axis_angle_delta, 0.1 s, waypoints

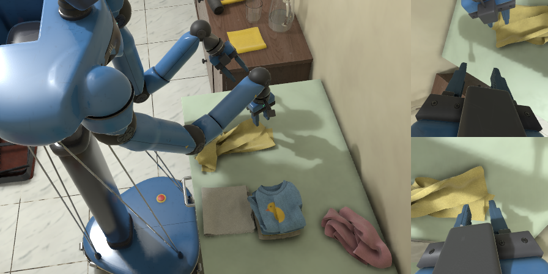R 538 90 880, 8 0 -100, 91 41 7, 38. L 477 235 989, 57 -28 -77, -82 -20 -54, 51. Base. Camera 258 -890 2172, 4 58 -81, 99 -13 -5

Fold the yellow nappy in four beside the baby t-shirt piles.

right position: 1.1 0.6 -0.2; rotation: 0.04 0.75 0.67 2.0
left position: 0.0 0.0 0.0
base: 0.0 0.1 0.0
